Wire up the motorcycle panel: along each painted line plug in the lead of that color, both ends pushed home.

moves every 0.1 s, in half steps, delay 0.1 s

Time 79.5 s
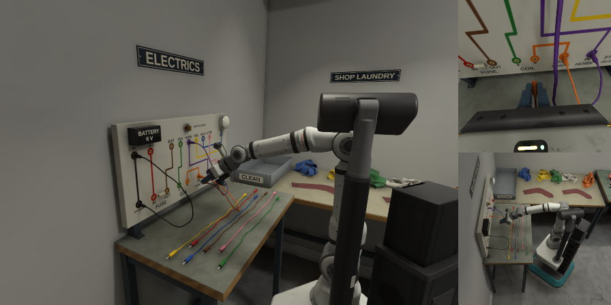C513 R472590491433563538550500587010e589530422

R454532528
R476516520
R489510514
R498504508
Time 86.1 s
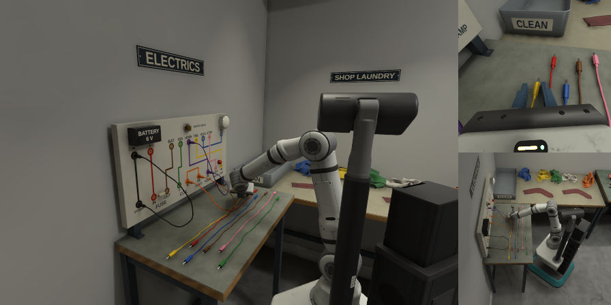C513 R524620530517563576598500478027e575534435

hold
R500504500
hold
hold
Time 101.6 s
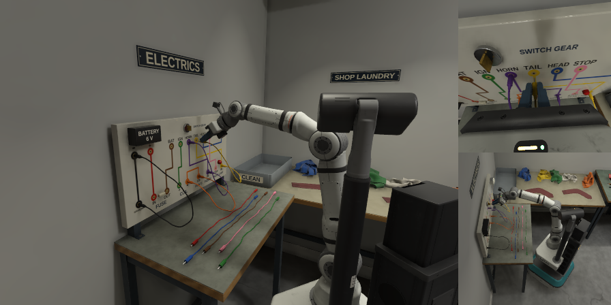C513 R472546514431560540550500587010e581532431

R480500510
R482500511
R477502512
R479504512
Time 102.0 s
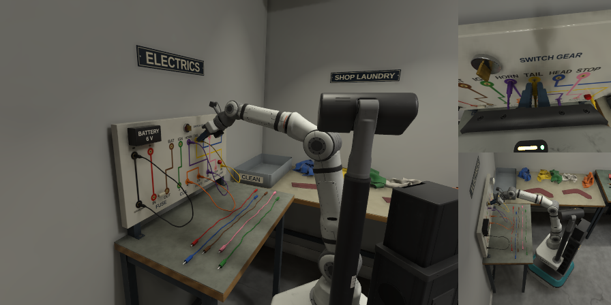C513 R469546516431561540550500587011e578533434

R475504515
R477506514
hold
hold
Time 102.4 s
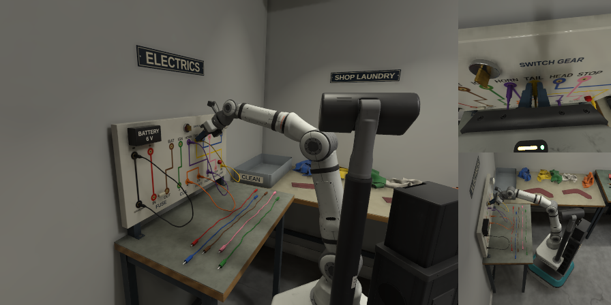C513 R468546517432562539550500587010e576534436

R491506506501500504510
R498506502
R498506500502500502500
R500502500
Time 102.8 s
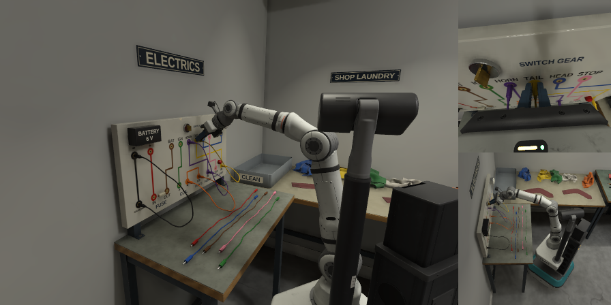C513 R467546517431561539550500587020e577534435

R514484492
R524466482500496500500
R524440462500488500500
R517426444500478498500
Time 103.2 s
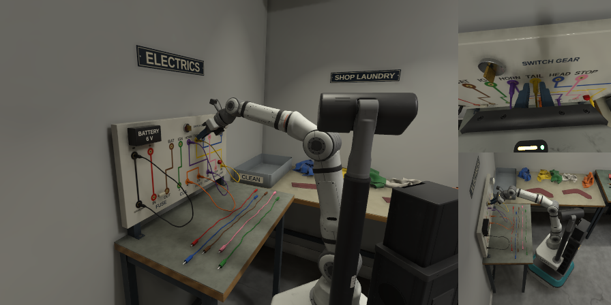C513 R471540513429560537546500589020e579533433

R513442421499470496500
R515470401497466495500
R519496392498466498500
R525516391500466498500
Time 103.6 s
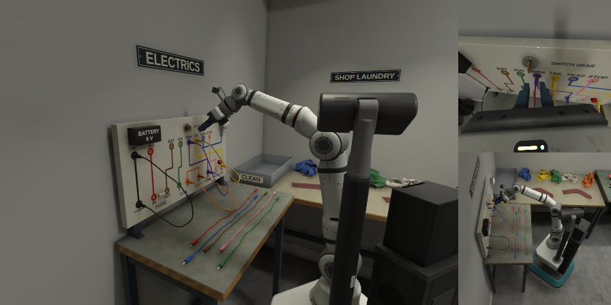C513 R474532494424562520525500597020e585531427

R527530393500468498500
R527538395498468498500
R526544397498470500500
R526548399498470500500
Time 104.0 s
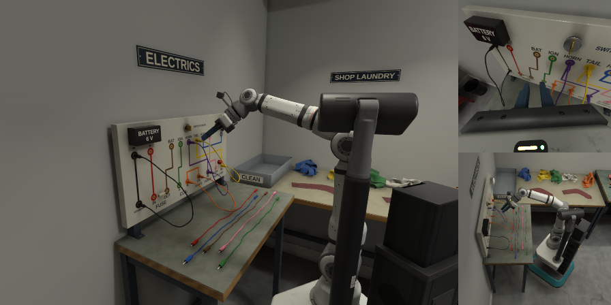C513 R479538474422563504505500600020e594530420

R525552401500470500500
R525556403500470500500
R525560405500470498500
R522562408498470498500
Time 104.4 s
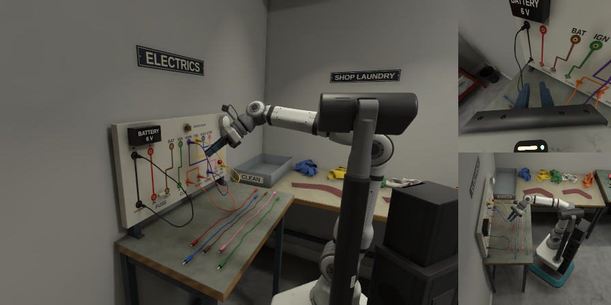C513 R484550453423563487483499599020e605531412

R519568412498468500500
R518576418500468500500
R514582427500466500500
R508590438500464498500
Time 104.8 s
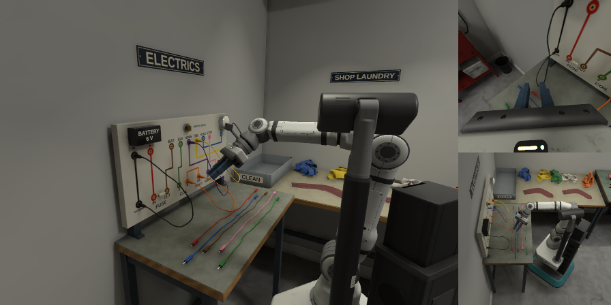C513 R488567433429563468458499591020e613532409

R496598456500464498500
R485602473500464498500
R471604494498466500500
R462600509498466500500
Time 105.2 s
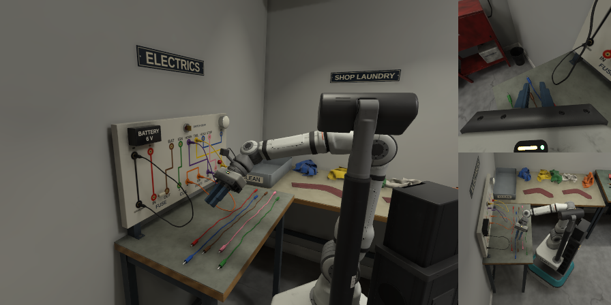C513 R486588426440563451436500577020e602530415

R457596520500468500500
R454588526502472500500
R463564521500480500500
R477540516500488500500
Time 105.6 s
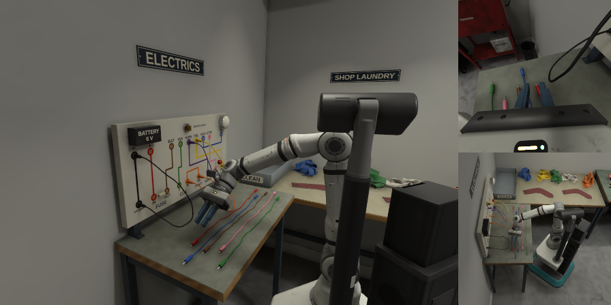C513 R477606431451563439422500563020e581532426

R491518506500494500500
hold
hold
R502498500
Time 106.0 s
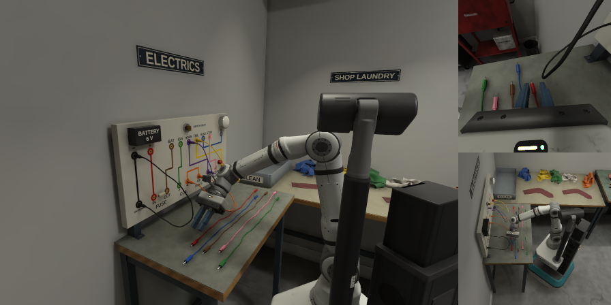C513 R475609431453563438420500561020e577532428

hold
hold
R496522489502494500503
R492542478502490500500
R492548480500490500500
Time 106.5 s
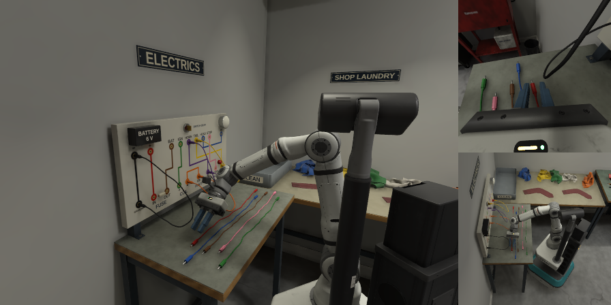C513 R475613429455563437418500558023e575533429

R496540489500494500500
R497526495
R498516498
hold
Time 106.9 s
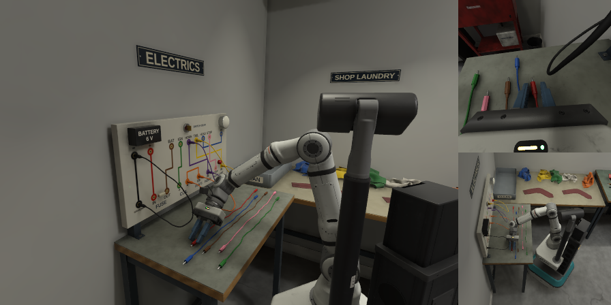C513 R474619428457563436417500555023e571534430

hold
R502502500500500500477
hold
hold
hold
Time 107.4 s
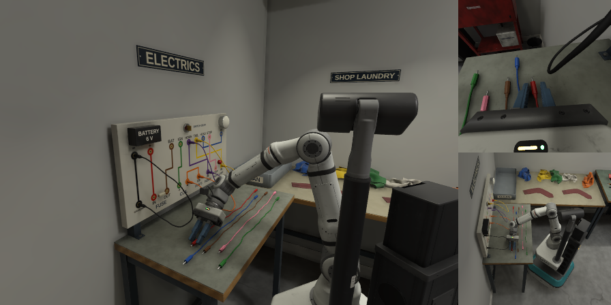C513 R474619427457563435417500555016e571534430

hold
R498502502
hold
hold
R503482496500502500500
